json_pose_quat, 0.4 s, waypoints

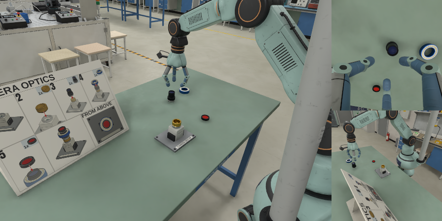R 574 115 118, 0 1 -100, 11 -99 -1, 57, tips 0 -36 147, 32 19 146, -32 19 147. Base. Camera -224 587 551, 74 -40 -54, -45 -89 5
{"arm": {"position": [0.574, 0.115, 0.118], "rotation": [0.005, -0.999, -0.054, -0.001], "gripper": 0.057, "thumb": [0.000, -0.036, 0.147], "index": [0.032, 0.019, 0.146], "middle": [-0.032, 0.019, 0.147]}, "base": [0.000, 0.000, 0.000]}

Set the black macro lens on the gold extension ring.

{"arm": {"position": [0.572, 0.116, 0.118], "rotation": [0.004, -0.999, -0.054, -0.002], "middle": [-0.033, 0.019, 0.146]}, "base": [0.026, -0.011, 0.000]}
